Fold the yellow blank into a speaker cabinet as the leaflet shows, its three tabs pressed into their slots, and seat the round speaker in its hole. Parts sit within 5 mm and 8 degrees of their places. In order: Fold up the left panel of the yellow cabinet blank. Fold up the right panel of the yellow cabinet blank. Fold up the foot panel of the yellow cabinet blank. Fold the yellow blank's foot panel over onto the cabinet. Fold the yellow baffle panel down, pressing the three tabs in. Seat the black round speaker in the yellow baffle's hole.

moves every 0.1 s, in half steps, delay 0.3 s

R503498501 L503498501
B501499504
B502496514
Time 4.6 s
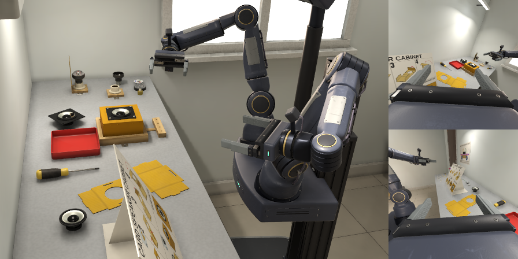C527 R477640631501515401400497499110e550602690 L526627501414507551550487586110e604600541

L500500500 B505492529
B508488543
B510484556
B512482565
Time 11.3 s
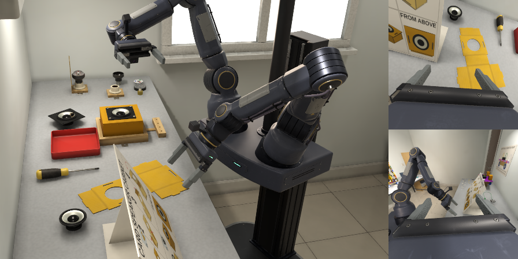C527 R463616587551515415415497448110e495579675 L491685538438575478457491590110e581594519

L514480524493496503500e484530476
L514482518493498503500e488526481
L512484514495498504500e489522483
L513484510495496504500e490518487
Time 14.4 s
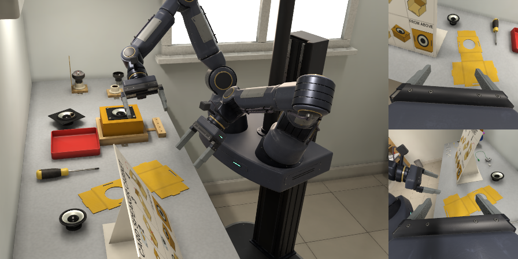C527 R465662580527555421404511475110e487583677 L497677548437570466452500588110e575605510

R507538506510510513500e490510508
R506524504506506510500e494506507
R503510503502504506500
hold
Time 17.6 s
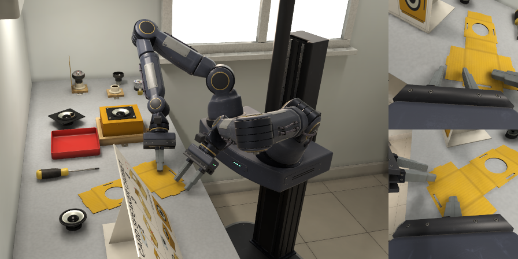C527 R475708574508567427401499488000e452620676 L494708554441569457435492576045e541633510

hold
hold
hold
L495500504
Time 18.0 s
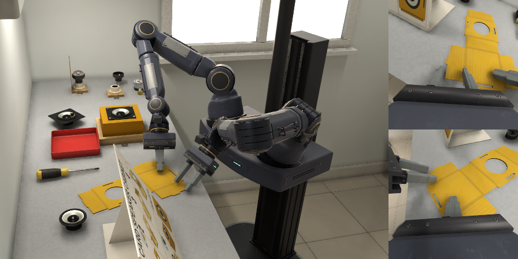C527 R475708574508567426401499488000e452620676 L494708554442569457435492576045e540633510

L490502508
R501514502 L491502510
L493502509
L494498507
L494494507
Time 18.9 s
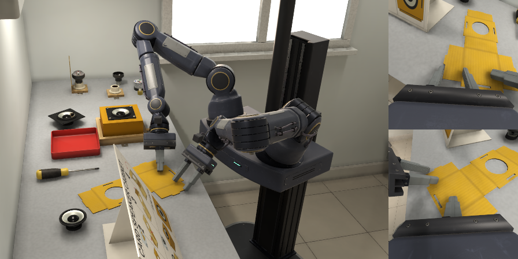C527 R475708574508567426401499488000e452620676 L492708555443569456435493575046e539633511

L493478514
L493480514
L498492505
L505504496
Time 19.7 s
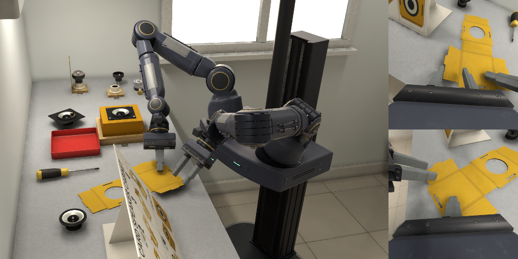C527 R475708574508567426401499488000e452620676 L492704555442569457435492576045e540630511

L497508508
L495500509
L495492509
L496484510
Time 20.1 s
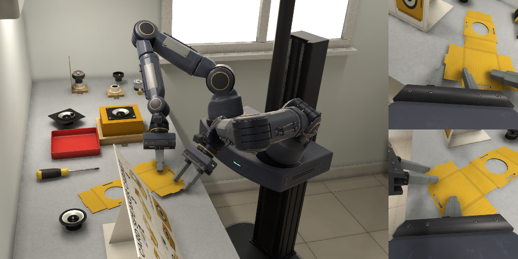C527 R475708574508567426401499488000e452620676 L492708555442569457435492576045e539634511

L494476511
L493472514
L489472520
L486472523503504501500
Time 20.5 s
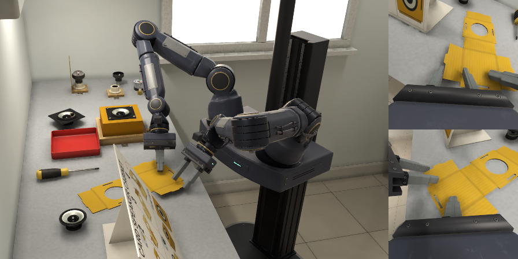C527 R475708574508567426401499488000e452620676 L492706555442569457435493575046e539632512

L484476530503518501500e508490499
L482480535501532502500
L484486536501540502500
L484490536500542500500
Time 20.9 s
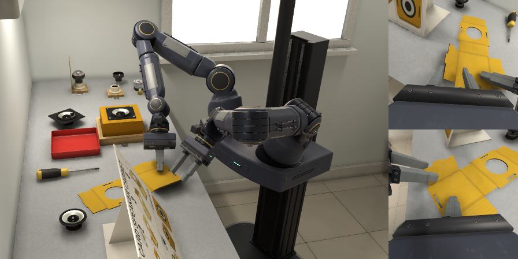C527 R475708574508567426401499488000e452620676 L489701559440569460438493578045e539628513

L484496536500542500500
L484502536500540500500
L488512535502540499500
L489520532502540499500
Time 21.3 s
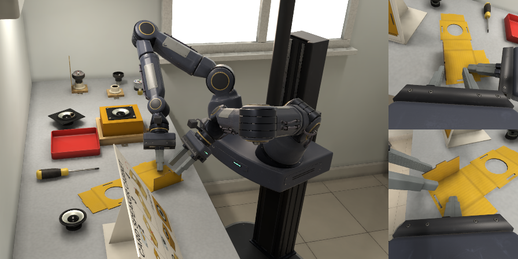C527 R475708574508567426401499488000e452620676 L486699566431569478463493592045e544626511

L493526526503540501500
L496526521503540501500
L499524513506534500500
L500516504513528499500
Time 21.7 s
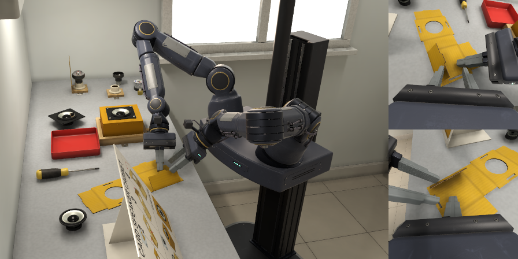C527 R475708574508567426401499488000e452620676 L483702573428569498490492599045e548628507

L497510482513524499500
L493506462509524501460
L489504451507522501460
L489504451504518500460
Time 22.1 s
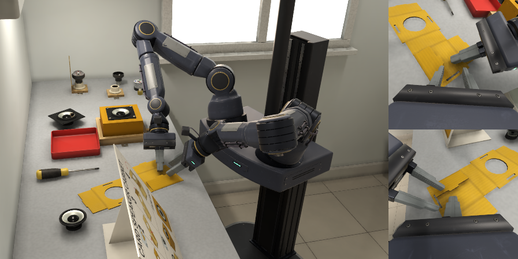C527 R475708574508567426401499488000e452620676 L483706573430569519512486598045e558629502

L491504467503510501500
L497504488498506501467
L503506501493508503500
L504508505486512503500
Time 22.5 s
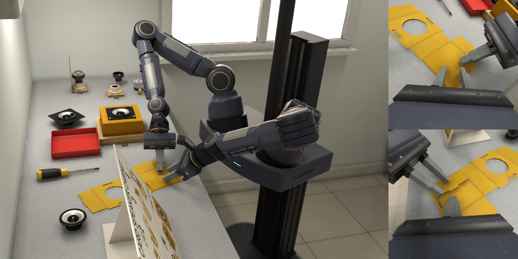C527 R475708574508567426401499488000e452620676 L481707565432567530525483595019e566623501

L507514506481518506500
L509522505477522507500
L508522503484516504500
hold
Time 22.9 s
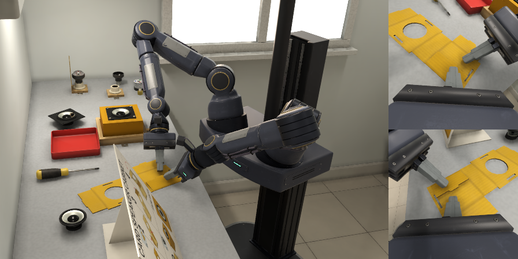C527 R475708574508567426401499488000e452620676 L481707565432567530534492594000e566622502

L507522501498500494500
hold
hold
R497506503504514499500
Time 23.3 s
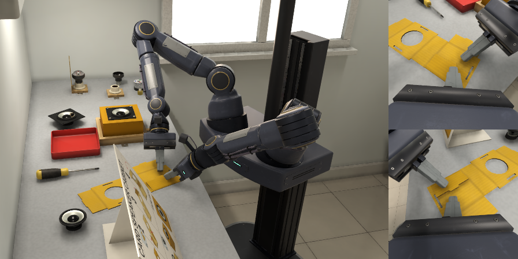C527 R475708574508567426401499488000e452620676 L481707565431566530540501591000e566623502

R495496504503526497500
R493486505503534497500
R493476505501536497500e501498502
R493474509501538497500
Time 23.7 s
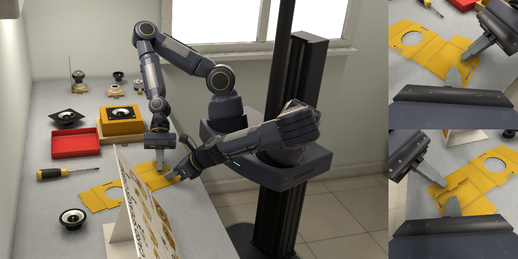C527 R475708575503567426400500497000e452622677 L481707565431566530540501591000e566623502

R493478514499538498540
R492482518499540498540
R491486521499540496540
R490490523499538496537
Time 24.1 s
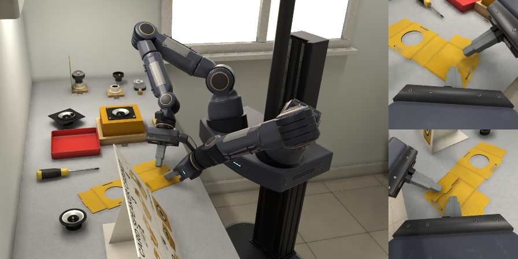C527 R473704577485568428403503523000e452622678 L481707565431566530541501591000e566623502

R490494528499538498500
R490496530499538498500
R490498530501538497500
R490500528501538497500
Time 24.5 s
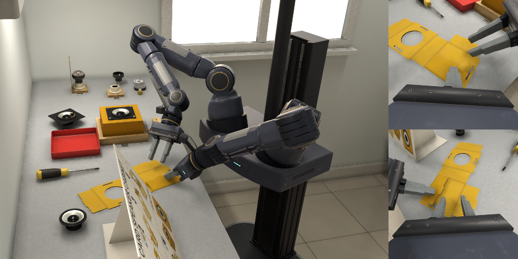C527 R471701581467568434413505549045e450625677 L481707565431566530541501591000e566623502

R491504525499538498500
R495508519499536498500
R496512512499530498500
R497518508500526500500
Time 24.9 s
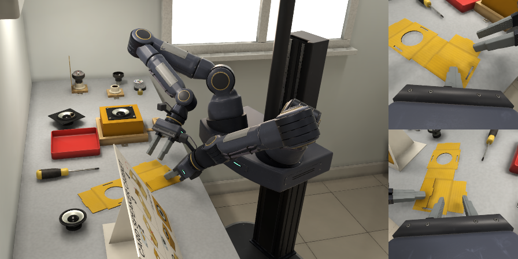C527 R468702587452568445429507570045e448629671 L481707565431566530541501591000e566623502

R498526505502522499500
R501528502502514499500
R501524502500506500500e492534486
R503514501
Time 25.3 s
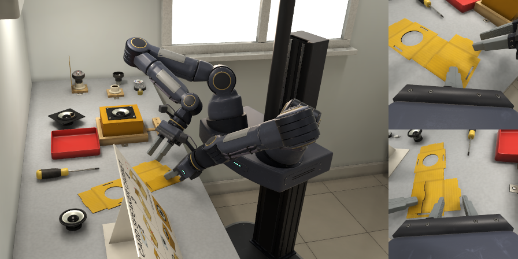C527 R468705589443569455444508583045e445635661 L481707565431566530541501591000e566623502

hold
hold
R506502493
R510500487
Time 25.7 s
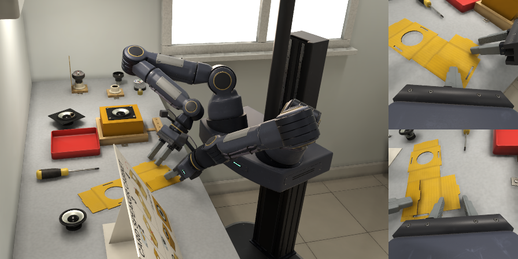C527 R468708589442569457447507584045e444640659 L481707565431566530541501591000e566623502

R511500485
R508498488
R505496491
R506492493
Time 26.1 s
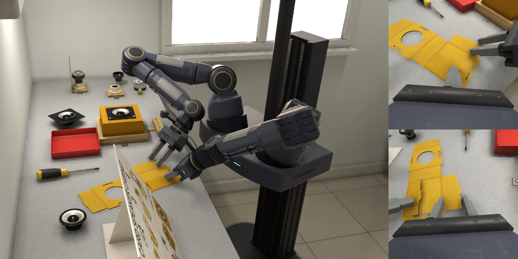C527 R469708588442569457447507584045e444640656 L481707565431566530541501591000e566623502

R506486493
R507482491
R509480490
R508478488
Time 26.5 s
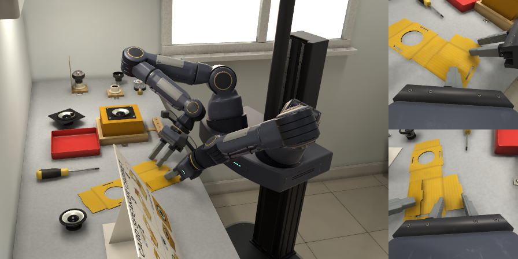C527 R469707588441569458447507585046e444639655 L481707565431566530541501591000e566623502

R510478487
R510480487
R504492494
R497504503
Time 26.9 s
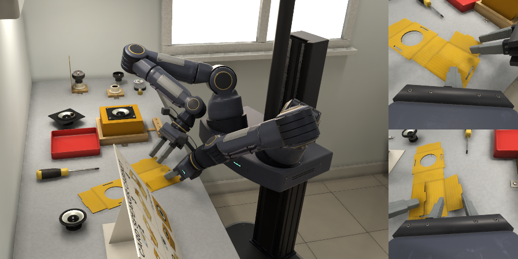C527 R469703587441569458447506585046e445636655 L481707565431566530540501591000e566623502

R493518509
R494526511
R499526507
R504518499
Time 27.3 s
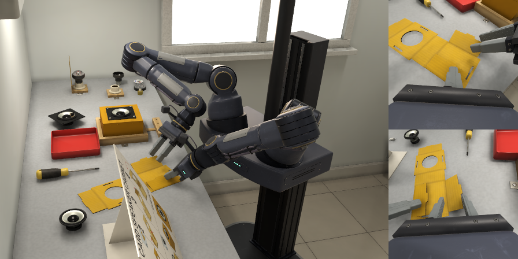C527 R469704587442569457447507584045e445636657 L481707565431566530540501591000e566623502

R507508491
R507502491
R508492493
R510482492
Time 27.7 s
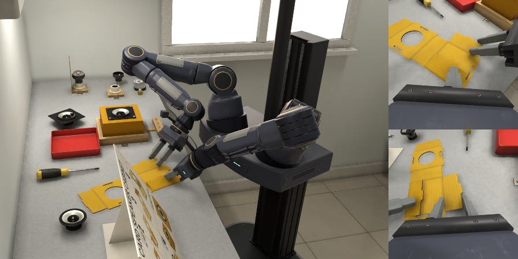C527 R469708587442569457447507584045e444640656 L481707565431566530540501591000e566623502

R511474489
R514472486
R516472481
R519474477497496499500 L505522502
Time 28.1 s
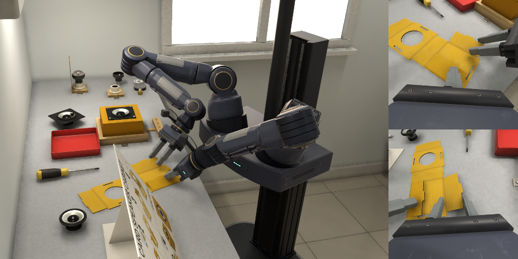C527 R469705587441569458447507585046e445638655 L481707565431566530541501591000e566623502

R524478475497484499500e499490503
R528482474499468498500
R528486474499460498500
R529490475497460499500
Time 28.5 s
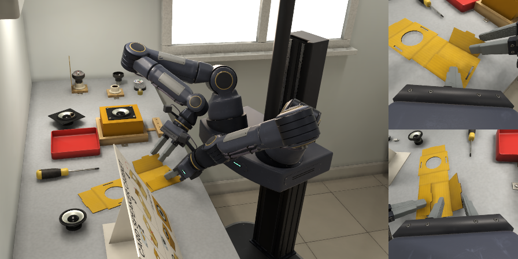C527 R472700583443569455444507582045e446634652 L481707565431566530541501591000e566623502

R531496475497460499500
R531502475500458500500
R527510476500460500500
R526518479499460498500
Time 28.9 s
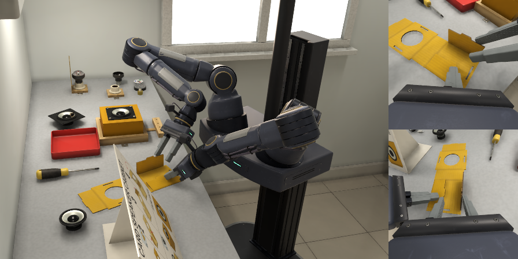C527 R478698578458569441423508563045e446631660 L481707565431566530541501591000e566623502

R524526484499460498500
R520528490500460500500
R516526496500460500500
R511520500499464498500
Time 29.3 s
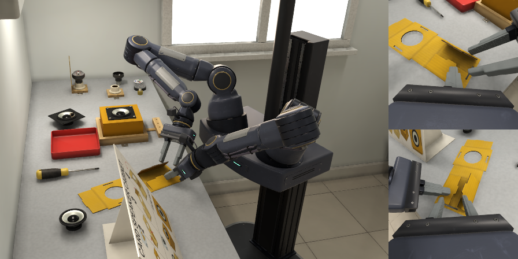C527 R483702573477569432408508539045e446632666 L481707565431566530541501591000e566623502

R505514502499476498500
R503510501
hold
R500506500
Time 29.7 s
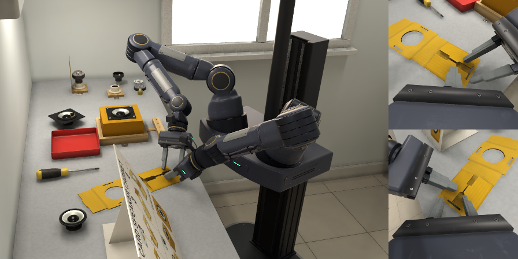C527 R485706573494569428402508516045e447631672 L481707565431566530541501591000e566623502

hold
hold
L503500503
L503480503
L507466497
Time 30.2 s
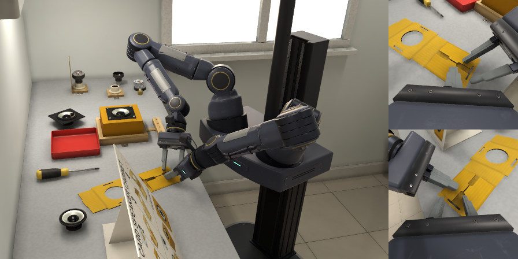C527 R485706573495569428401507514044e447631672 L481707565431566530541501591000e566623502

L514464486
L523472471
L528478463499502498500
L519468467499504496500
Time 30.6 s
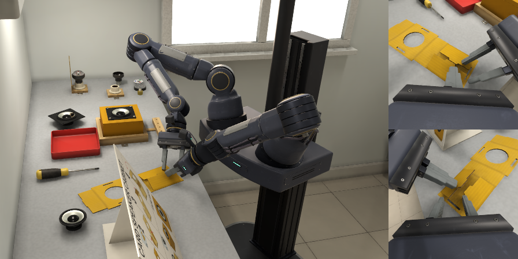C527 R485706573495569428401508514044e447631672 L483702564433568529540500592000e568613506

L498454475497508493500
L464458476496510489500
L433472469493510488500
L413486461490512487500e410468577
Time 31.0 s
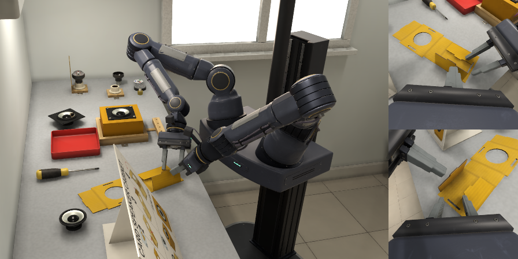C527 R485706573495569428401507514044e447631672 L486695557436570531543500590000e574599515

L405494456490512485500e404494562
L412510462490512485500e406516544
L422524471490512487500e408530533
L439552483490510487500e414544517
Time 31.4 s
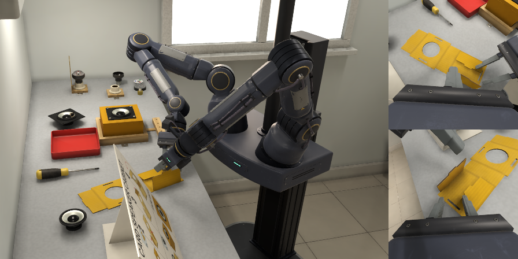C527 R485706573495569428401508514044e447631672 L469691549445578532550500586000e557590532

R501504502 L457570494493508488500e424552509
R499492503e504492505 L475570502495506493500e442548502
R495478509 L487556501497504497500
R493466514500502500500 L498538501
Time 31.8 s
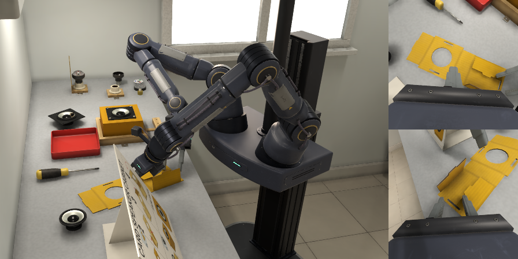C527 R485706573495569428401508514044e448631672 L456701545456585531557500582000e539598536

R487466522 L503530501
R480472532500496500500 L503520501
R474478538500488500500 L503520501499500498500
R474472532500482500500
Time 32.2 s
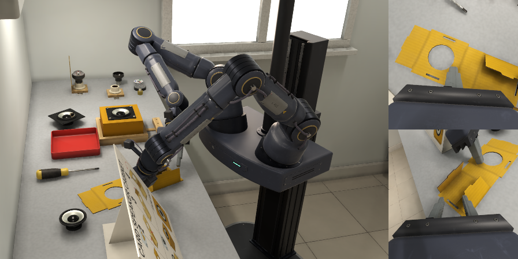C527 R483701576494569428401508515045e451623677 L454709546458585530559500581000e534604536

R479462517502480499500
R469464487502480499500
R453472458500480500500
R440484438500480500500
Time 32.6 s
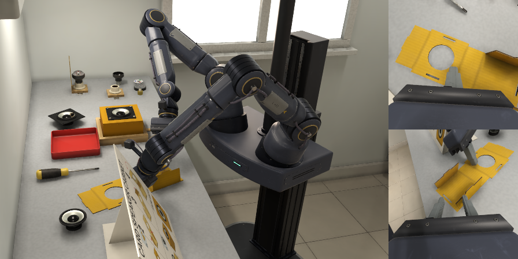C527 R478695582502570428400508505045e464604683 L454709546458585530559500581000e534604536

R432488428500478500500
R431494424500478500500
R428496423500478500500
R430496422503478501500
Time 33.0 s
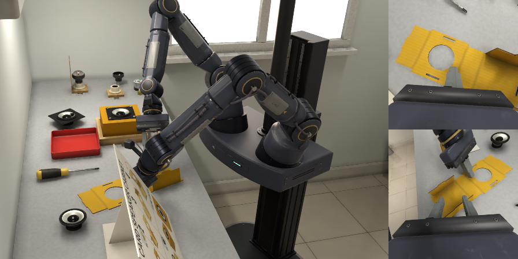C527 R466691571513569429401508490045e471592664 L454709546458585530559500581000e534604536

R429496419501478502500e469544422
R434502417501480502500e466556425
R436510416500480500500e465568419
R442516414500480500500
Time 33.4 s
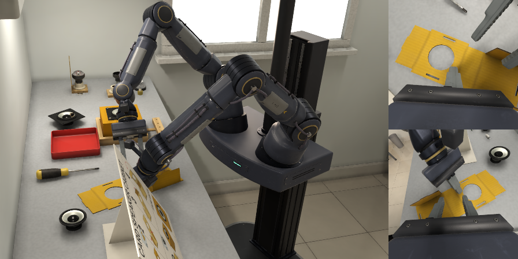C527 R452690554524570433404508474045e466598646 L454709546458585530559500581000e534604536

R446518414498480501500
R450520419499482503500
R456520427499484503500
R462524438500486500500
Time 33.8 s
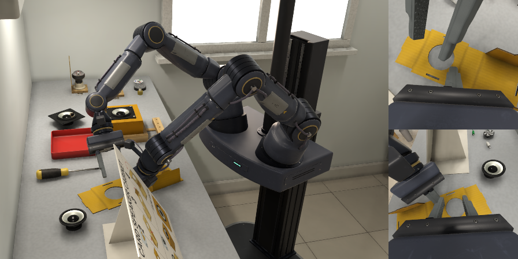C527 R439693537534570438409509459045e460614628 L454709546458585530559500581000e534604536

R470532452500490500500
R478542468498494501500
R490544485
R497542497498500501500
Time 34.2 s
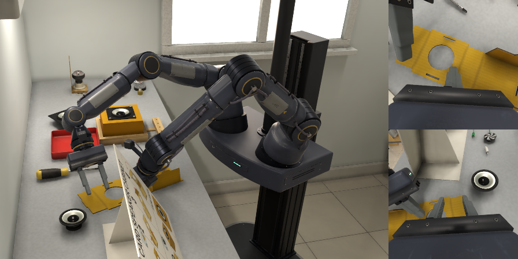C527 R432699524541571442414509450045e459636613 L454709546458585530559500581000e534604536

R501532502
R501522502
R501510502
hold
